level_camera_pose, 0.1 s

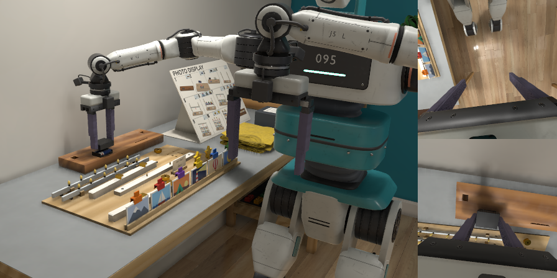R -335 498 1435, 0 100 0, 54 0 84, 62. L 118 311 826, 0 100 0, 85 0 -53, 128. Base. Camera 574, 1 31 95, 100 -3 0
R416625609500600500554500584062 L529578457500600500585500447128 B500500500

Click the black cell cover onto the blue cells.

R416625609500600500554500584052
